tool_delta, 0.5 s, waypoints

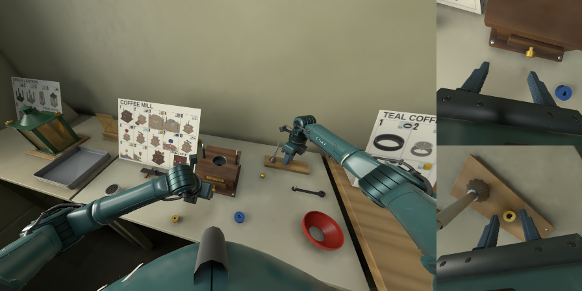R 334 515 479, 1 100 0, 79 -1 62, 38. L -65 488 292, 11 92 38, 96 -1 -26, 70. Base. Head -2 41. Camera 553, 0 66 75, 100 0 0

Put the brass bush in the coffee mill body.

R500500506500500500462 L483374481500483500500 B500500500
